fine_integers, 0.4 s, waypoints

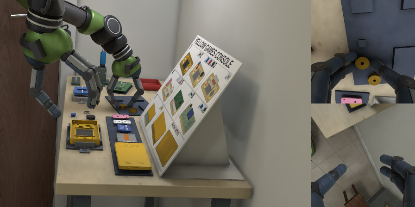R 455 -121 189, 44 10 -89, 90 -3 44, 59, tips 0 -38 145, 12 38 147, -12 38 147. L 386 523 23, 0 0 -100, 94 35 0, 24, tips 0 21 145, 12 -20 147, -12 -20 147. Base. Camera 761 -966 443, -17 95 -26, 97 20 9
45504,-12141,18904,20165,19989,5695,5928,0,-3847,14509,1152,3791,14657,-1151,3791,14657,38602,52337,2284,-17960,-25739,-50,2437,0,2137,14509,1151,-2006,14665,-1152,-2015,14669,0,0,0

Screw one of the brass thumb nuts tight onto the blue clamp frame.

45499,-12116,18910,20164,19987,5699,5943,0,-3875,14511,1152,3879,14637,-1151,3879,14637,38605,52337,2281,-17963,-25744,-16,295,0,1639,14461,1151,-1506,14665,-1151,-1515,14669,-32,-19,4
